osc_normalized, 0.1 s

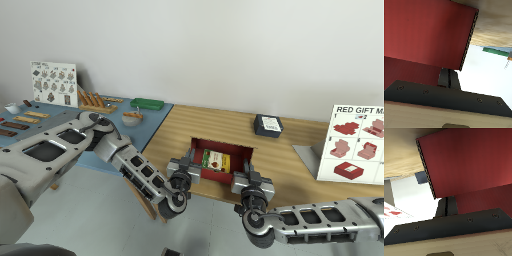R 443 -114 856, 99 -1 -15, 1 100 1, 2. L 444 100 857, 99 -1 -15, 1 100 1, 2. Base. Camera 122 20 1261, 74 18 -64, 24 -97 0

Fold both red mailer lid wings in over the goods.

[0.000, 0.000, 0.000, 0.000, 0.000, 0.000, 1.00, 0.000, 0.000, 0.000, 0.000, 0.000, 0.000, 0.63, 0.000, 0.000, 0.000]
